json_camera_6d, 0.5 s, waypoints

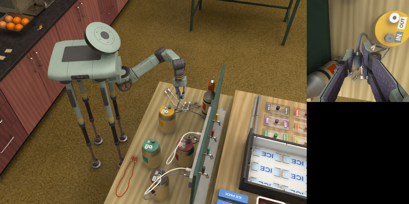R 190 -39 2047, 12 83 54, -93 -9 35, 16. Base. Camera 1822, -4 -67 -75
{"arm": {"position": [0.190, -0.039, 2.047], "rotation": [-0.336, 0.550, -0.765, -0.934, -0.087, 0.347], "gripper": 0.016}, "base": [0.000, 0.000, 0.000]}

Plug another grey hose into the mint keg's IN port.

{"arm": {"position": [0.186, -0.108, 1.996], "rotation": [0.000, 0.263, -0.965, -0.964, 0.255, 0.069], "gripper": 0.000}, "base": [0.000, 0.000, 0.000]}
